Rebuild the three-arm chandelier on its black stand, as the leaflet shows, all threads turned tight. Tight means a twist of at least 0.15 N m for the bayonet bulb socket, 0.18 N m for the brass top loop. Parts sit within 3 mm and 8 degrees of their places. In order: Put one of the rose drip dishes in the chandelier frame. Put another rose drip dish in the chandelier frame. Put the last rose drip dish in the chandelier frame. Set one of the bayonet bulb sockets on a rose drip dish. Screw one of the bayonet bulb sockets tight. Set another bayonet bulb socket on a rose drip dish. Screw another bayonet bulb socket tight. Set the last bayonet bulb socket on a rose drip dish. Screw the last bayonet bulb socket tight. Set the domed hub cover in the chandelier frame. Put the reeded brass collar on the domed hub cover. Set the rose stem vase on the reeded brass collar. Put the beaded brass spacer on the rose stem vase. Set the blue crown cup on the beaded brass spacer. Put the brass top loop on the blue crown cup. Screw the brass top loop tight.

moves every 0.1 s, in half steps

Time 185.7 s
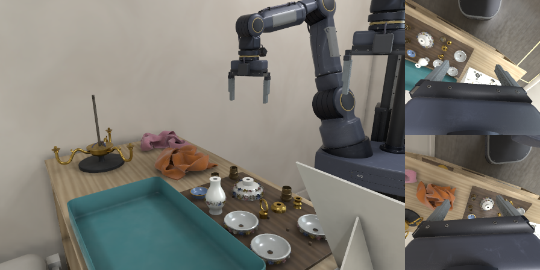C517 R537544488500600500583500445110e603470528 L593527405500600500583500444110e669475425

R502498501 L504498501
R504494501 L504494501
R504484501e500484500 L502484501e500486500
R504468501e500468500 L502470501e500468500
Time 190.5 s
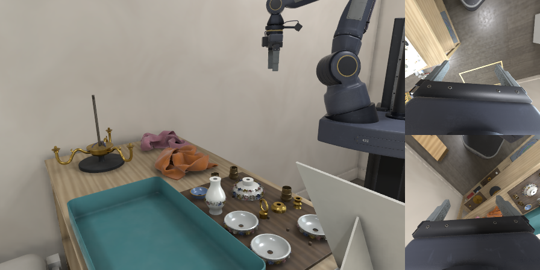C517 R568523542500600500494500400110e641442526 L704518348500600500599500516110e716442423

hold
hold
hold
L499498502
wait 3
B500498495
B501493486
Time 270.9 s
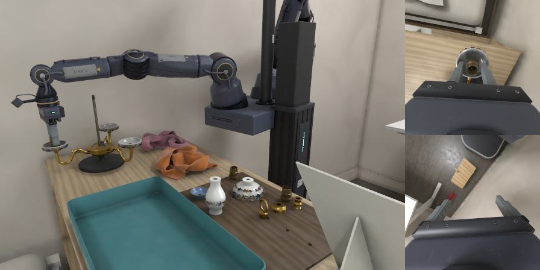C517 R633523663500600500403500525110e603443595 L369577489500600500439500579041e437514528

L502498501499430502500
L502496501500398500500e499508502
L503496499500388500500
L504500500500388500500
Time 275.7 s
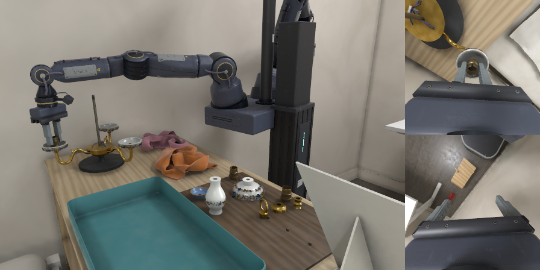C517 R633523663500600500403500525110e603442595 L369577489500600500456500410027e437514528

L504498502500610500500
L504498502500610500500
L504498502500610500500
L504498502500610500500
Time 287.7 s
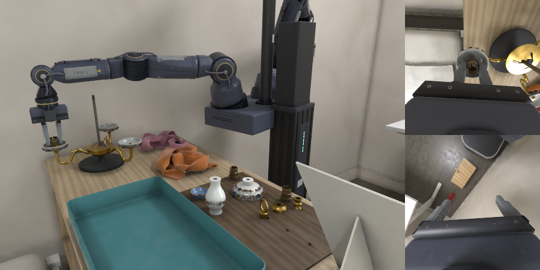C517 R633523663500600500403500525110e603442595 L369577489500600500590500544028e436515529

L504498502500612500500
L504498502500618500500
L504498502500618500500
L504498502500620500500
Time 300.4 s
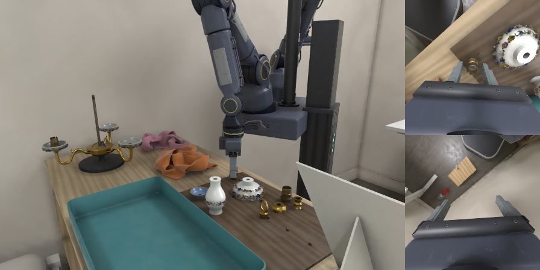C517 R632523661500600500400500502110e619442588 L523600469500600500490500401045e507465475

L502498501498500499460
L502500501498500499460
L502500501500502500460
L500498500500500500462
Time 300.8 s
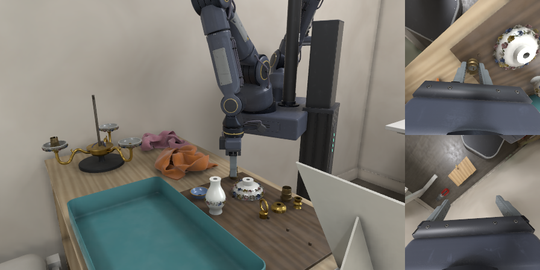C517 R632523661500600500400500502110e619442588 L524600469500600500489500401028e506465476

L500498500500500500500
hold
hold
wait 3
L499476502
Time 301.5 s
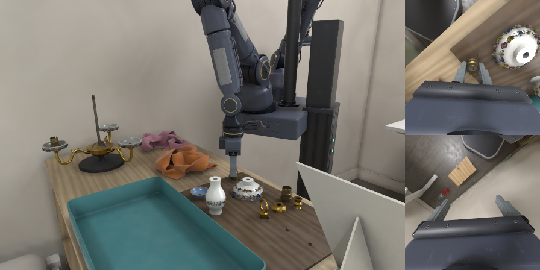C517 R632523661500600500400500502110e619442588 L524600469500600500489500401028e506465476

L499452502
L502428501
L500418503
L500420503
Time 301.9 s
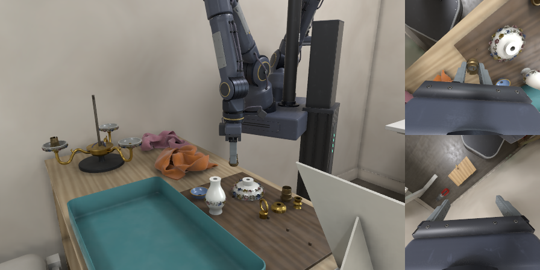C517 R632523661500600500400500502110e619442588 L523586469500600499489499401028e511453489

L500430503
L500436503
L496440505
L487448513503496500500
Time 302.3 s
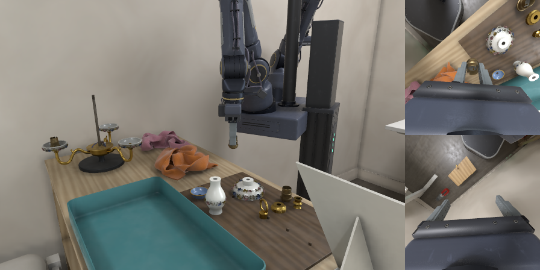C517 R632523661500600500400500502110e619442588 L523572469500600500489500401028e526442502

L478458520503492500500e604480516
L472460521498490499500
L461462528498488499500
L436476548500482500500
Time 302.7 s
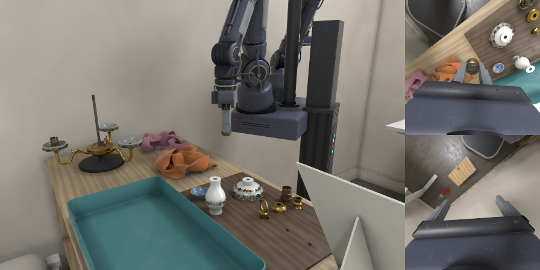C517 R632523661500600500400500502110e619443588 L516563474500600500496500400028e545439506

L414490566500476500500
L400498576500474500500
L401500574502474501500
L400500576502474501500
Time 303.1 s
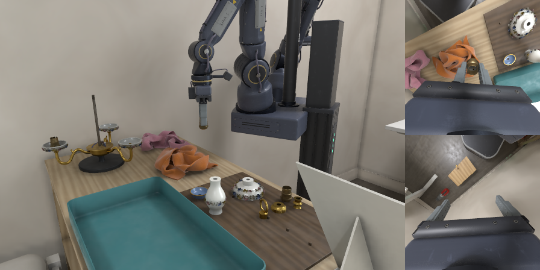C517 R632523661500600500400500502110e619443588 L497562488501600499514499401028e539439504

L399500577502472501500
L400500576502472501500
L400500576502474501500
L403500575502474501500
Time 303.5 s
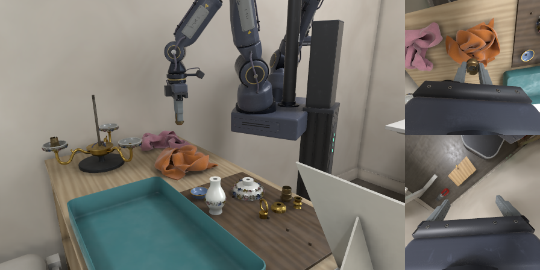C517 R632523661500600500400500502110e619443588 L475562504501600499533499406028e524442502

L403500575502474501500
L400500576502472501500
L401500574500472500500
L401500574500474500500
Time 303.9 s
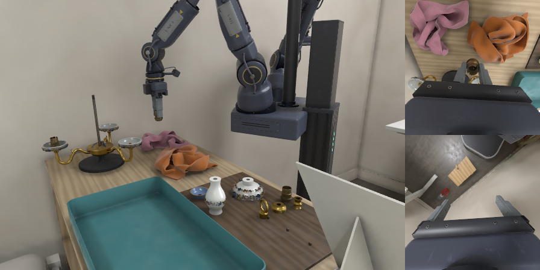C517 R632523661500600500400500502110e619443588 L454562520501600500551499414028e507448507

L400500576500474503500
L401500574500474503500
L406498572502474501500
L404498574502474501500
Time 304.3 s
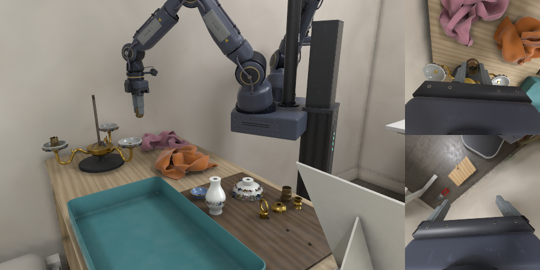C517 R632523661500600500400500502110e619443588 L432562536501600500567500426028e491456517

L403500570499474502500
L396500562499472502500
L396500543502474501500
L402504514502476501500
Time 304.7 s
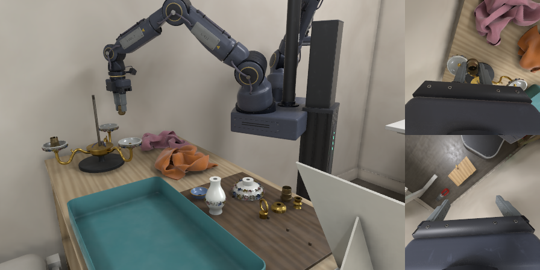C517 R632523662500600500400500502110e619443588 L410562549501600500580499441028e477470529

L418512492500480503500
L446528486500488503500
L476540491
L493542496
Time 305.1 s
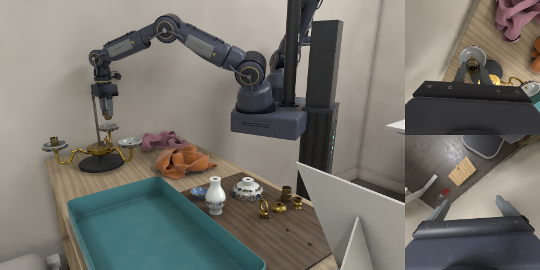C517 R632523661500600500400500502110e619443588 L397568548501600500586500449028e469483531

L498534499
L501516498
hold
L503498500
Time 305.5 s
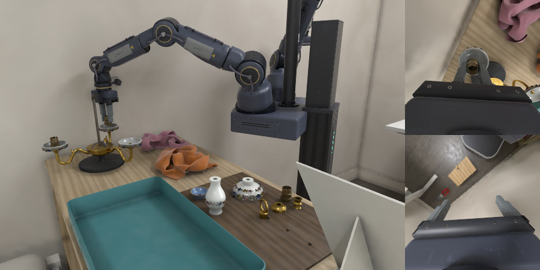C517 R632523661500600500400500502110e619443588 L397573548500600500586500449028e468485532

hold
L503498500
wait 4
L504496498
hold
hold
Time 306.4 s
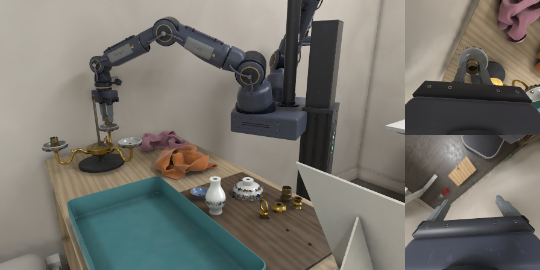C517 R632523661500600500400500502110e619443588 L397573548500600500586500449028e468485531

hold
L503506497
L503512497
L503512497
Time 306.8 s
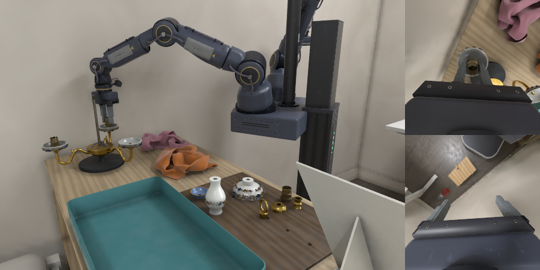C517 R632523661500600500400500502110e619443588 L398575547500600500586500449028e468485531

L501506498
L501506498
L503508500
L503506500
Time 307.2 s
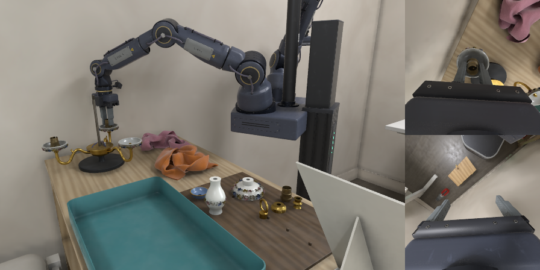C517 R632523661500600500400500502110e619443588 L397577547500600500586500449028e468486531

L503502500
hold
hold
L503500500498546499500
L503500500498592499500
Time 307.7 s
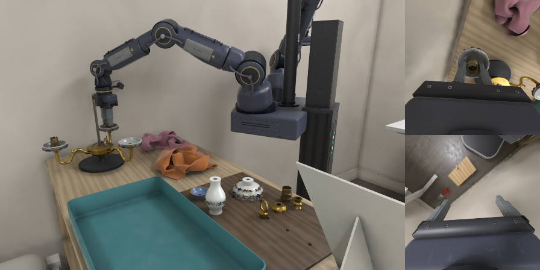C517 R632523661500600500400500502110e619443588 L397577547500600500572500431028e468487531

L503500500500608500500
L503500500500612500500
L503500500498612499500
L503500500498610499500e495512478
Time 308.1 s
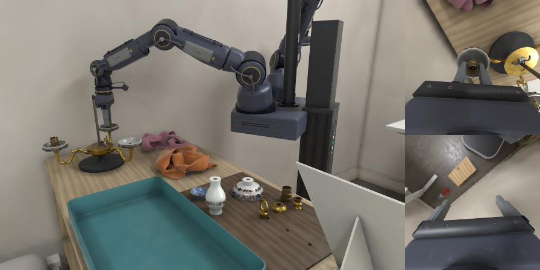C517 R632523661500600500400500502110e619443588 L397577547500600500497500400028e467488528

L503500500500612500500
L503500500500610500500
L503500500498612499500
L503500500498612499500
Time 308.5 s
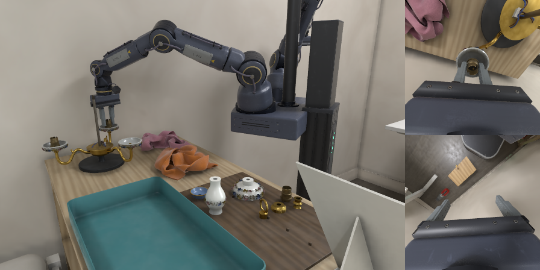C517 R632523661500600500400500502110e619443588 L397577548500600500424500435028e466490523

L504500498500612500500
L504500498500614500500
L504500498500612500500
L504500498500612500500
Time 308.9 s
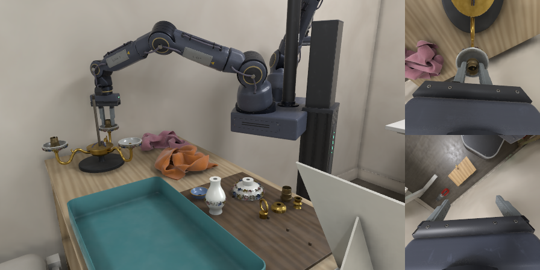C517 R632523661500600500400500502110e619443588 L398577548500600500401500512028e466491520

L504500498498612499500
L504500498498612499500
L504500498500612500500
L503500497500614500500
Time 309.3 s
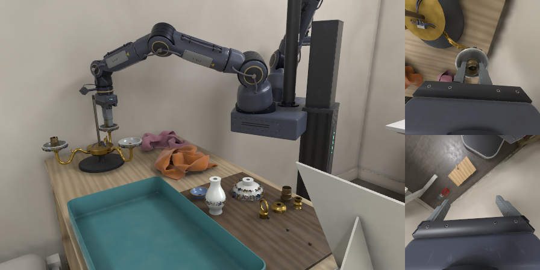C517 R632523661500600500400500502110e619443588 L398577548500600500442500582028e466493517

L503500497498612499500
L503500497500606500500e494516485
L501500498500564500500
hold
